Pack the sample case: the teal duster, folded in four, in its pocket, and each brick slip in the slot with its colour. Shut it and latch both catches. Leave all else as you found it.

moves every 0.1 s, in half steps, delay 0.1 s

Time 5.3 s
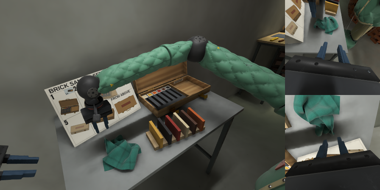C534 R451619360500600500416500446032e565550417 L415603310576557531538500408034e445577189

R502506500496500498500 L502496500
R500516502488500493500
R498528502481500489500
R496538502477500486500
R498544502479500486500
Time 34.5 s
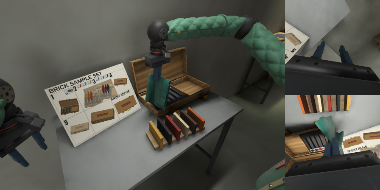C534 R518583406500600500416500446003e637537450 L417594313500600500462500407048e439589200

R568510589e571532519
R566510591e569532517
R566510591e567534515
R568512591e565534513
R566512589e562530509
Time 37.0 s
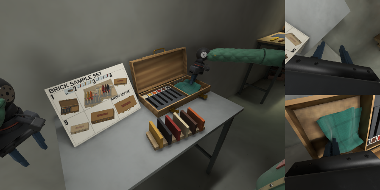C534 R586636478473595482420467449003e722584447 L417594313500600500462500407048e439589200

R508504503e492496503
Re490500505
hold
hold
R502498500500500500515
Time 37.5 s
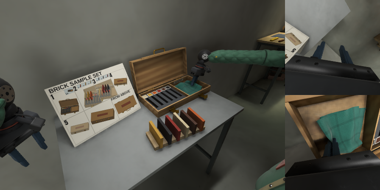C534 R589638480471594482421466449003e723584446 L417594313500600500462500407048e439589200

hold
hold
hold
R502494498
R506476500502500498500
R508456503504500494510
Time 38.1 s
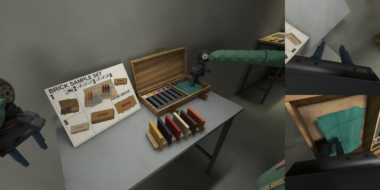C534 R589638480472594482421466449018e723584446 L417594313500600500462500407048e439589200

R502432498507500488500
R491416487509500483500
R472412474514500479500
R457426463514500477500
R447430454514500477500e418446530
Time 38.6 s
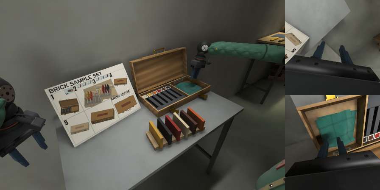C534 R587622478482598489418479447028e718578448 L417593313500600500462500407048e439589200

R449436456514500479500e416444526
R459444463511500483500
R472462474509500489500
R487478485504500494500
hold
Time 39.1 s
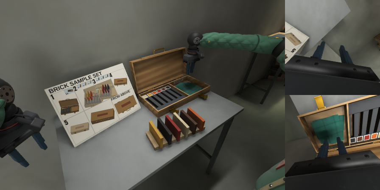C534 R575607468499600500416499446028e701566453 L416594313500600500462500407048e439589200

R502498500
R502498500500500500500
R500498496500500500505
R496498478
R487500457500502500500
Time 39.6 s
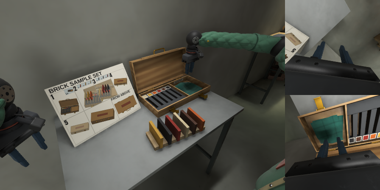C534 R574606467500600500416500446033e699565454 L417594313500600500462500407048e439589200

R477502430500504500500
R471502410500504500500e461488509
R465502397500506500500e455480509
R465502397500506500500e453478509
R467502399498504502500
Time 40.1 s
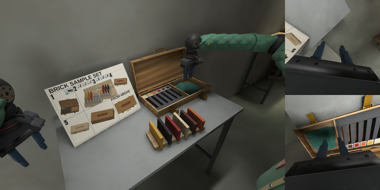C534 R567607446501600501414501450033e691561455 L417594313500600500462500407048e439589200

R467502397498504502500
R467502399498506500500
R465502399500506500500e429480509
R465504397500506500500e423472504
R467502397e424472502
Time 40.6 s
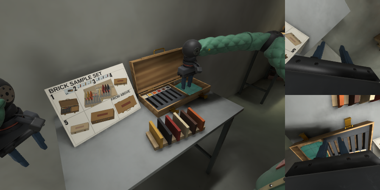C534 R558608422500600501412501453033e679557457 L417594313500600500462500407048e439589200

R467502397498504502500
R467502397498506502500
R467504399498506500500e408480497
R467504401500504500500e404474491
R467510403500504502500e405480489
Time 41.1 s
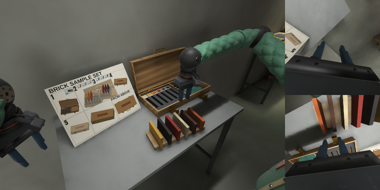C534 R548610393501600500409501458033e654548456 L416594313500600500462500407048e439589200

R471518408500504502500e407490489
R482532441498504500500e432506495
R494540471 L504496500
R501528492
hold
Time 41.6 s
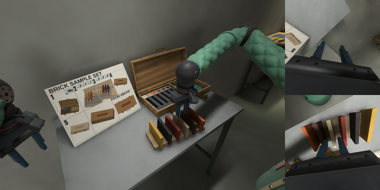C534 R542616377501600500408501461033e640547454 L416594313500600500462500407048e439589200

hold
hold
R502512500
R504526502500500502500
R504538502
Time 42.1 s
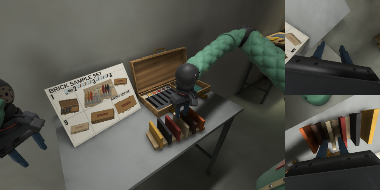C534 R542620376501600500408501461033e640550455 L416594313500600500462500407048e439589200

R504540502
R502536500e486520505
R502528498
R504516498
hold
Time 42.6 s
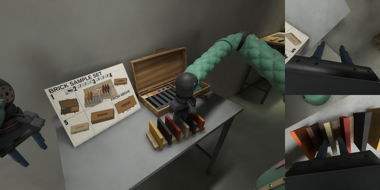C534 R542628377500600500408500461033e638553456 L417594313500600500462500407048e439589200

hold
R502496500500500500467
hold
hold
hold
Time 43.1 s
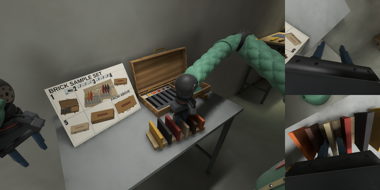C534 R543629377500600500408500461014e638554456 L417594313500600500462500407048e439589200

hold
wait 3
R502478500
R502454500
R502424498e509466491
R502402500e511456487
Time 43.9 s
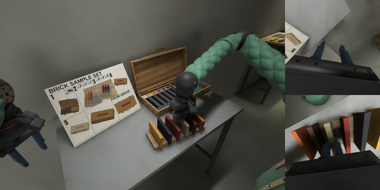C534 R543625377500600500408500461013e639552456 L416594313500600500462500407048e439589200

R493394514e513460487
R484402531500496500500e511470491
R468438558500494500500e502494498
R454470581500492500500e494514504
R447492592500492500500e487526507
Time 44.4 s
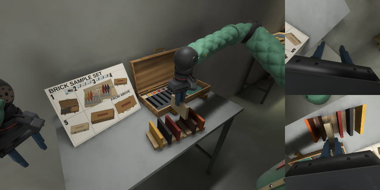C534 R539603383500600500409500458013e643542453 L417593313500600500462500407048e439589200

R445498594502492500500e481528509
R447500592502492500500e477524506
R445500594502492502500e475526506
R445500594502492502500e470524504
R445504594502492500500e464524503
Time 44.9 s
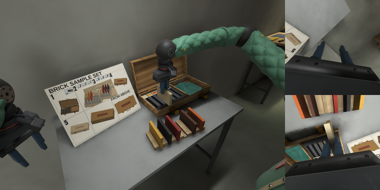C534 R524602407500600500412500452013e641548455 L417594313500600500462500407048e439589200

R447514590500492500500e462528503
R452530581500492500500e462530503
R470552552
R488572523
R500572506
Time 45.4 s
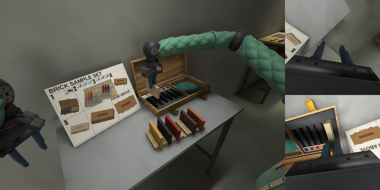C534 R510611429501600500416500446013e634557456 L416594313500600500462500407048e439589200

R502556500
R502528498
hold
hold
R502496498
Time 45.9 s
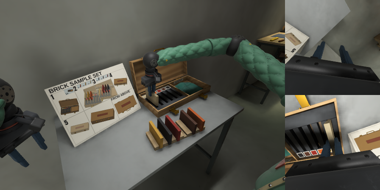C534 R510622429501600500416501446013e634561457 L417594313500600500462500407048e439589200

hold
R502502500
R502506500500498502500
R504508498
R504506498e490504499
R502506500
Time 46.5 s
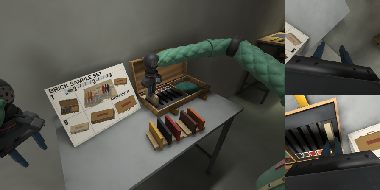C534 R510624429500600500416500446013e634562458 L416594313500600500462500407048e439589200

R502508500
R502512500
R502496500
hold
R504494498
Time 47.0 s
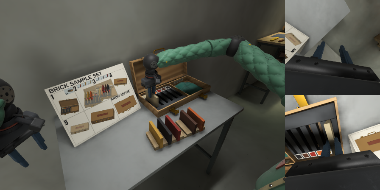C534 R510625429500600499416500446013e634562457 L417594313500600500462500407048e439589200

hold
hold
hold
R504488498
R504480498
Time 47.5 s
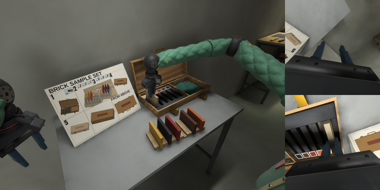C534 R510624429500600500416500446013e634561458 L417594313500600500462500407048e439589200

hold
hold
R502496500
hold
R502496500
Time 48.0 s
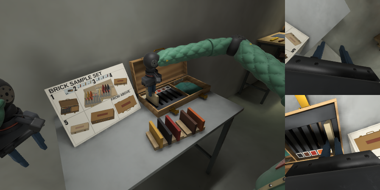C534 R510622429500600500416500446013e634561457 L416594313500600500462500407048e439589200

R502500500
R502506500
R502508500
R504508500502502502500
R504508500
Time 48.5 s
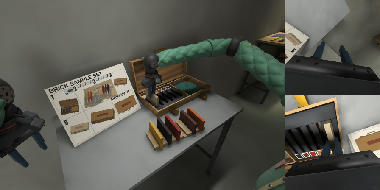C534 R510624429500600500416500446013e634562457 L416594313500600500462500407048e439589200

R502508500
R502508498
R502508498
R502508500
R502506500
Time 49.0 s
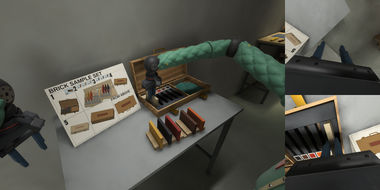C534 R510627429499600501416500446013e634563458 L416594313500600500462500407048e439589200

R504508500
R504508498
R502508500
R502504500
hold
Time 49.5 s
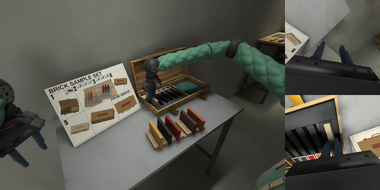C534 R510631429499600501416500446013e634565458 L417594313500600500462500407048e439589200

hold
R502496498500500500510
hold
hold
hold
R504492500
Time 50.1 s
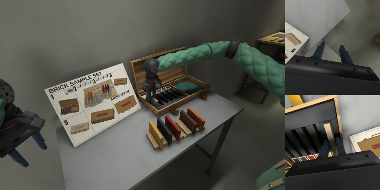C534 R510631429499600501416500446023e634565458 L417594313500600500462500407048e439589200

R504474500e488488495
R502448498500500500505
R503424492
R504418476500502500500
R504432446500504500500
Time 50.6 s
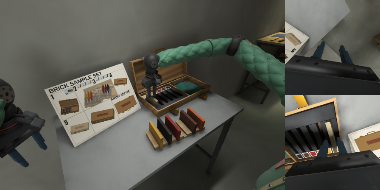C534 R510622429499600501416500446028e634560457 L417594313500600500462500407048e440589200

R502458418498506500500e467474486
R501478402498506500500
R503490400500508500500
R504496396500508500500
R504496396498506500500e449486482
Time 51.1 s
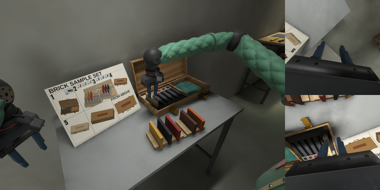C534 R510611408499600501413500451028e629552454 L416594313500600500462500407048e439589200

R504496396498506500500
R506494394498508500500
R504494396500508500500
R504498396500506500500e438484473
R503506400498506500500e436488471
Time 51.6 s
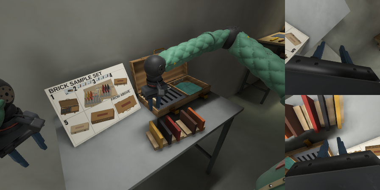C534 R511611381500600501410500457028e617547449 L417594313500600500462500407048e439589200

R504518414498506500500e443500478
R504532446e455514487
R504536476
R504522494
R502506498
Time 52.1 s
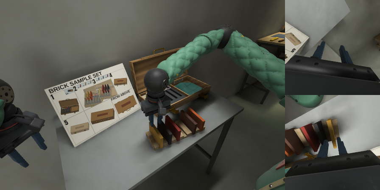C534 R511617363500600500408500460028e607546444 L416594313500600500462500407048e439588200

hold
hold
R502510500500502500500
R502524502
R502536500
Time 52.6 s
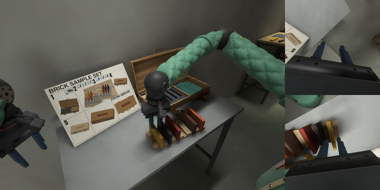C534 R511619363500600500408500461028e606547444 L417594313500600500462500407048e439588200

R502538500
R504536500
R504528500
R502514498
hold
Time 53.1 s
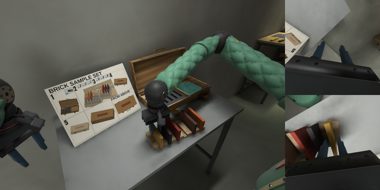C534 R511629363500600500408500461028e604552445 L416594313500600500462500407048e439588200

R502498500
R504498500500500500471
hold
R502496500
hold
hold
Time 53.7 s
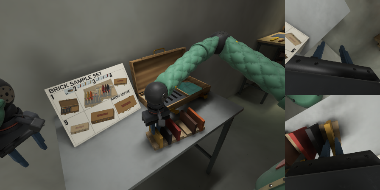C534 R511629363500600500408500461013e604553446 L417594313500600500462500407048e439588200

hold
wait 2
R502478500e498492496
R502454500e502480494
R502424498e507468492
R504402500e511462491
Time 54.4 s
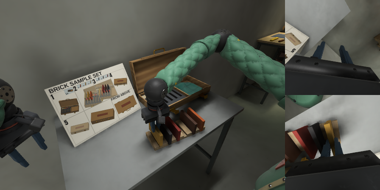C534 R511621363500600500408500461013e605548444 L416594313500600500462500407048e439589200

R505394514e519462493
R508400533500498500500e528472500
R509434565500496500500e539494513
R513466593500494500500e550514524
R514490607500492500500e554528530
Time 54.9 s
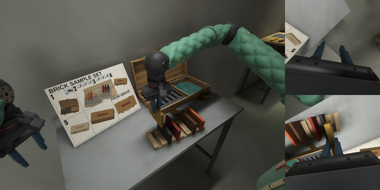C534 R512602372500600500409500459013e613541445 L417594313500600500462500407048e439589200

R516498609500492500500e550530528
R516500607500492500500e548530526
R516498607502494500500e546530523
R516498607502494500500e543528519
R514500605500492500500e537526517
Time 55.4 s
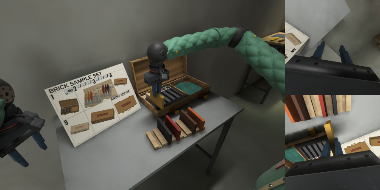C534 R515602401500600500412500453013e630547452 L417594313500600500462500407048e439589200

R514500607500492500500e533526514
R514500607502492500500e531526514
R515512601502494500500e523528512
R514528589500494500500
R510554555
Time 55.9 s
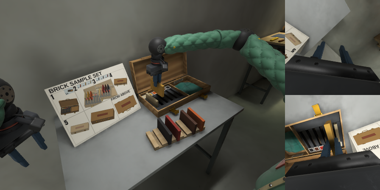C534 R518605429500600500415500447013e641553456 L417594313500600500462500407048e439589200

R504570524
R502570506
R502554500e490526505
R504530498
hold
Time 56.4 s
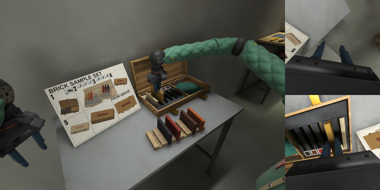C534 R519622434501600500416500446013e643562459 L416594313500600500462500407048e440589200

hold
hold
R502496500
R502502500
R502506500
R502508500502500502500
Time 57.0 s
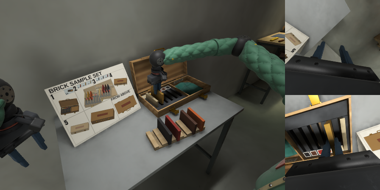C534 R519623434501600500416500446013e643563459 L416594313500600500462500407048e439589200

R502506500
R502508500
R502508498
R504508498
R504508498
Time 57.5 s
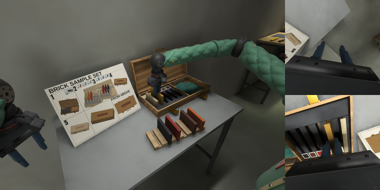C534 R519626434500600500416500446013e643564459 L417594313500600500462500407048e440589200

R504508500
R502508500
R502508500
R502508498
R504508500
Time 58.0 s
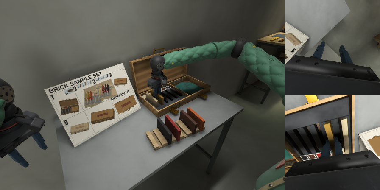C534 R519629434500600500416500446013e643565460 L417594313500600500462500407048e440589200

R504504500
R502500500
hold
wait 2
R504496498500500500510
hold
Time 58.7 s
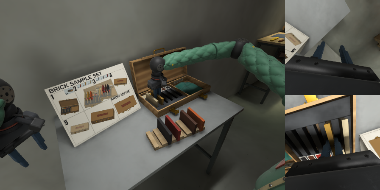C534 R519630434500600500416500446013e643566460 L416594313500600500462500407048e440589200

R502496500
hold
R502488500
R504468500
R506440496500500500505
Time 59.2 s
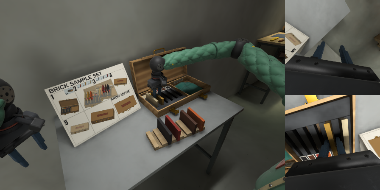C534 R519628434500600500416500446023e643565460 L416594313500600500462500407048e439589200

R509418493e497464492
R524420476500502500500
R546438453500504500500
R563466434500506500500
R570484427498508500500e536492501
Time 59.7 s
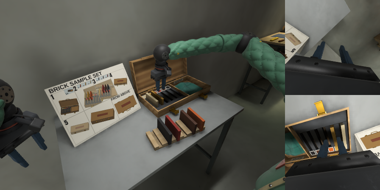C534 R525612427500600501415500448028e647558458 L417594313500600500462500407048e440589200

R572494423498508500500e532490498
R572496423500508500500e532492498
R572496423500508500500e530498500
R572496423498506500500e528494498
R572496423498506500500
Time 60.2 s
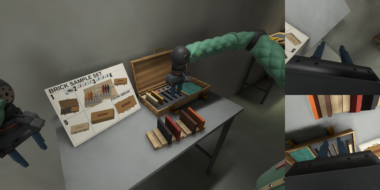C534 R544611407499600501411500454028e659555458 L416594313500600500462500407048e439589200

R572498423498508498500
R572502425498508498500e518496497
R570510427498506498500e518496499
R554522442498506500500e508504501
R533536466
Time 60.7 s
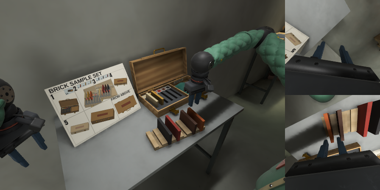C534 R561612388500600500409500459028e666552457 L417594313500600500462500407048e439589200

R515536485
R504518496
hold
hold
hold
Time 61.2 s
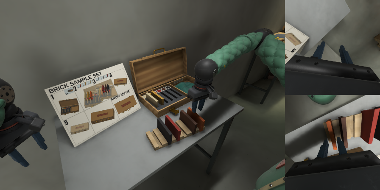C534 R564618385500600500408500461028e667554458 L416594313500600500462500407048e439589200

R504512500
R502526502
R502536500
R502538500
R504536500502500500500e488516505
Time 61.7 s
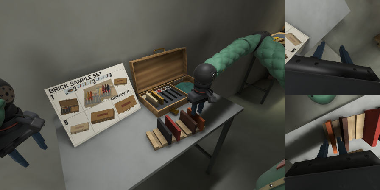C534 R564624385500600500408500460028e666557459 L416594313500600500462500407048e439589200

R504530500
R502516498
hold
hold
R502496500500500502471
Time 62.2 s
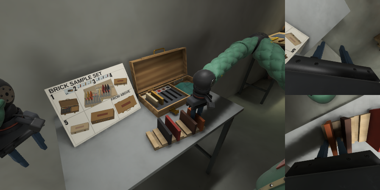C534 R564629385500600500408500461028e665560459 L417594313500600500462500407048e439589200

hold
R502498500500500500500
hold
hold
hold
